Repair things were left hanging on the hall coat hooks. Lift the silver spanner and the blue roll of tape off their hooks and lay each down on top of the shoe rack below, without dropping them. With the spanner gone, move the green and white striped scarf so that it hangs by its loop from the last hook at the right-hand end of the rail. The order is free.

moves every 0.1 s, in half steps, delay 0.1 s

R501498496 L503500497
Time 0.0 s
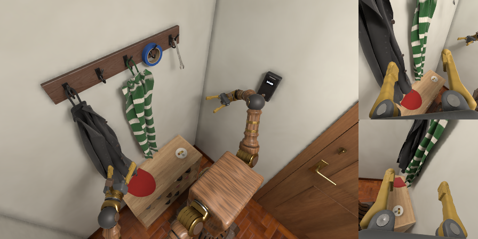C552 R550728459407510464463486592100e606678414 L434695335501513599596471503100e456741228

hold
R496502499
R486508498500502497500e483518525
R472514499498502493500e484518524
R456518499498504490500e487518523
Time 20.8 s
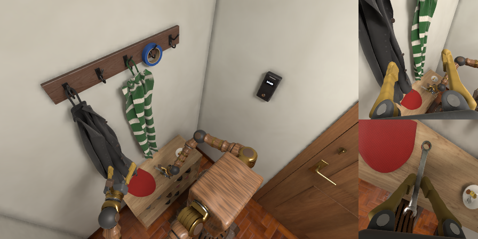C552 R466855392455585527552500585012e538761413 L434695335501513599596471503100e456743229

R483578520
R480584523
R481582521
R488566516500500500500
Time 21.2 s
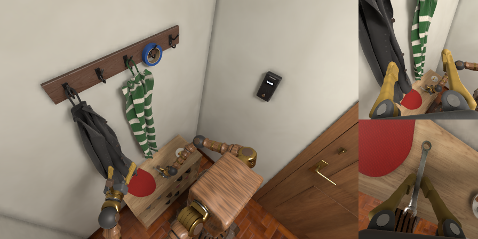C552 R462869396456586527552500585012e537771407 L434696335501513599596471503100e456743229

R495546512
R499524504
R503510503
hold
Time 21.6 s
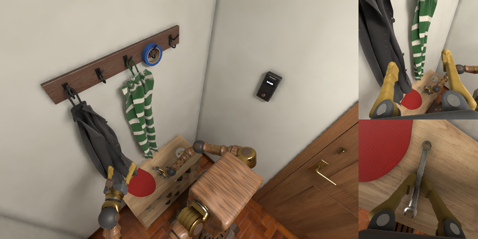C552 R460876398456585527552500585012e538777403 L434696335501513599596471503100e456743229

hold
hold
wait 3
R505498497
hold
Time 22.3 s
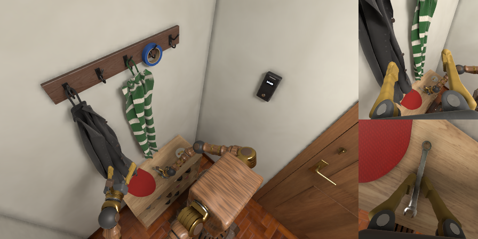C552 R460876398456585527552500585012e538777403 L434696335501513599596471503100e456743228

hold
hold
R508506497
R508516497
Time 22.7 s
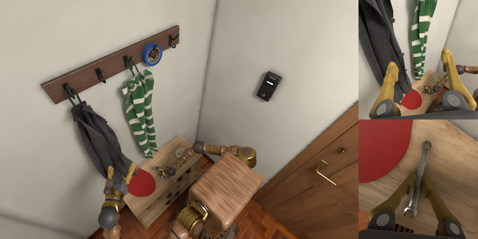C552 R460876398456585527552500585012e537777402 L434696335501513599596471503100e456743228

R508524497
R507522498
R508514497
hold
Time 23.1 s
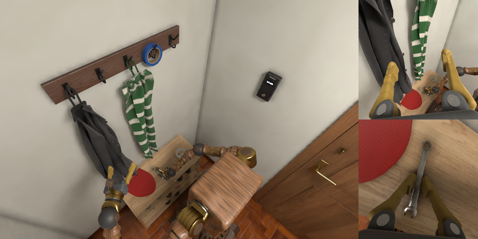C552 R460881398456586527552500585012e538781399 L434696335501513599596471503100e456743228

hold
hold
R508498499501500498524
hold
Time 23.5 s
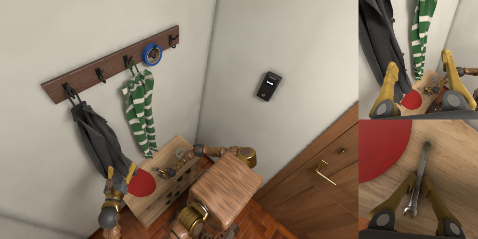C552 R460881398456585527552500585016e538781399 L434696335501513599596471503100e456743229

hold
R505498494
R505500497500500500500
hold
hold
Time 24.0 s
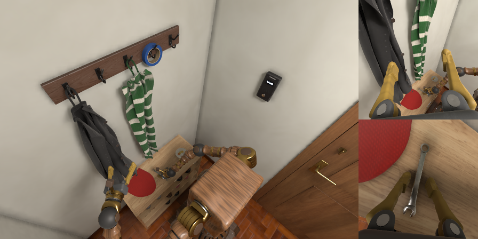C552 R460881398456586527552500585035e538781399 L434696335501513599596471503100e456743228

hold
R508496497 L503496497
R508486497e502504483 L503486497e493466508
R508472497e500488482 L504472498e493452508
R507454498e500472482 L505456497e492436509
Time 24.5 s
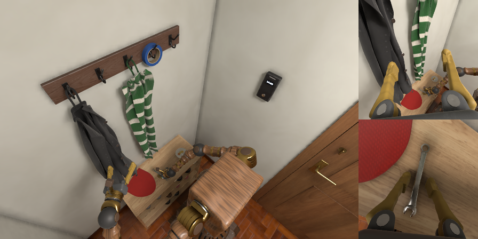C552 R460879398456586527552500585036e538779399 L433694335501513599596471503100e456741228

R508442497e499458489 L505444497e491426511
R508432497e500450494 L505434497e489418512
R510432498e500450494 L504434498e489416512
R508434499e501452493 L505434497e489418512
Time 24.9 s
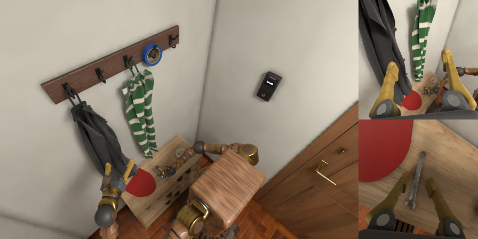C552 R460869398456585527552500585036e538769400 L434684335501513599596471503100e455731229

R508438497e501456490 L505440497e491422511
R507440498e499456489 L505442497e491424511
R508442497e501458487 L504444498e491426511
R508444499e499460486 L505444497e491426511
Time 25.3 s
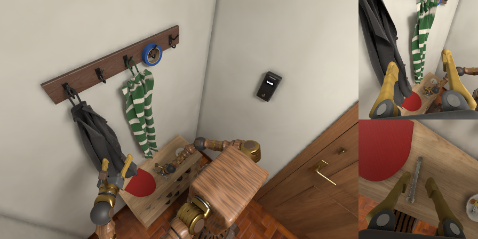C552 R460859398456585527552500585036e538760401 L434674335501513599596471503100e455721229

R508446497e500462484 L505446497e491428511
R510446498e500462484 L504446495e491428511
R508444497e500460484 L505444497e491426511
R508442497e499458486 L505444497e489424512
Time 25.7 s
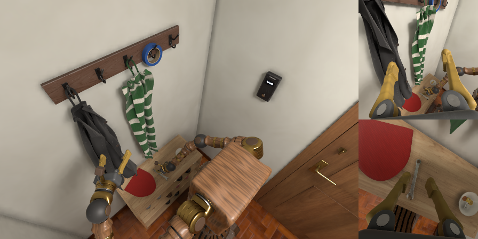C552 R460851398456585527552500585036e538751400 L434665335501513599596471503100e456712228

R508444497e500460484 L504448498e491428511
R508454497e501468477 L504456498e492432509
R508468497e503482476 L504468495e492446509
R510482498
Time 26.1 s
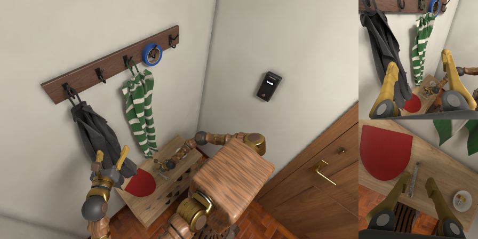C552 R460843398456585527552500585036e538743399 L434658335501513599596471503100e456705228

hold
hold
hold
R508474497503500503524
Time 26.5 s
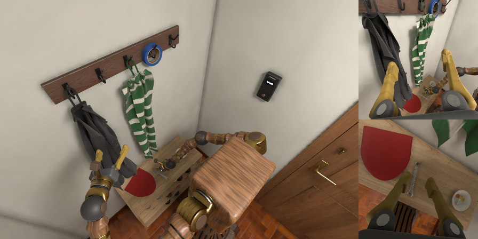C552 R460843398456585527552500585036e538742399 L434657335501513599596471503100e456704228

R510452498505502504500
R508420499508504509500
R508396499509506514500
R508376499512506516500
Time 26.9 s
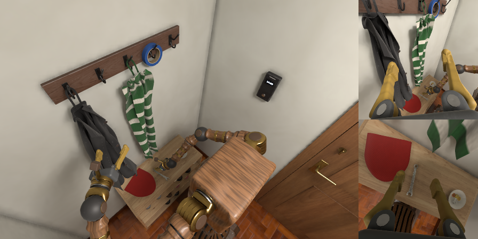C552 R461829398451581532554500584060e538735406 L434657335501513599596471503100e456704228

R508366499512506516500 L505496497
R510360501512506516500
R510358501514508518500
R510358498514508518500
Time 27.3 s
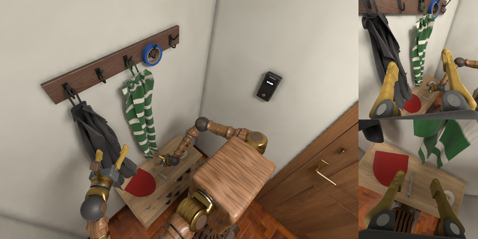C552 R461808398445574538557500582060e538720414 L434657335501513599596471503100e456704228

R510358498514508518500e500420518
R510356498514508518500
R508356499514508518500
R507356501515508519500
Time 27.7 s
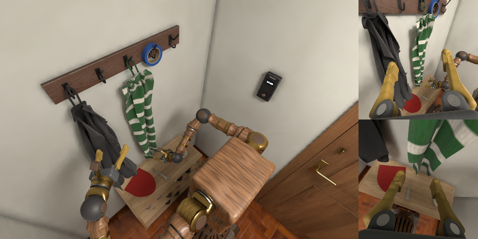C552 R463784398439565546560500580060e539706417 L434657335501513599596471503100e456704228

R507356501515506519500
R507356501515506519500
R506356502515506519500
R504356501517506517500
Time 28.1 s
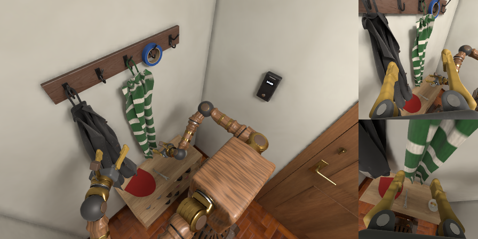C552 R464760399434554553563500578060e541692418 L434657335501513599596471503100e456704228

R503356503518506519500
R503356503517506520500e518432497
R503356505517506520500e520434496
R503356505517506520500e522436496
